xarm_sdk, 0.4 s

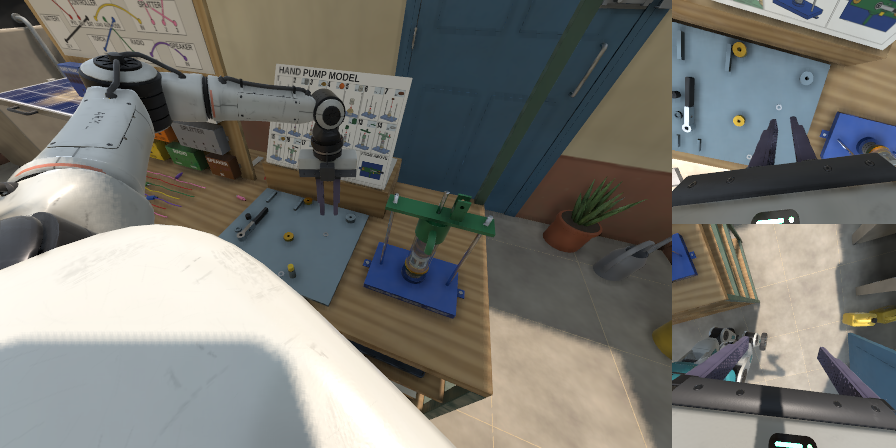R 337 -381 367, 0 0 -100, 0 -100 0, 128. L 453 406 121, 0 0 -100, 70 -71 0, 24. Base. Head 45 46. Camera 127 57 551, 50 49 -71, 70 -71 0
right.set_servo_cartesian([337.0, -381.3, 367.2, -179.9, 0.0, 0.0])
right.set_gripper_position(850)
left.set_servo_cartesian([453.5, 406.2, 121.1, -180.0, 0.2, 44.7])
left.set_gripper_position(159)
base.move(0.0, 0.0, 0.0)
head.move(44.7, 45.5)

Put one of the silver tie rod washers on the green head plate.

right.set_servo_cartesian([337.1, -381.2, 367.5, -180.0, 0.0, 0.0])
left.set_servo_cartesian([451.1, 420.8, 53.3, -179.8, 0.0, 42.0])
base.move(-0.2, 0.0, 0.0)
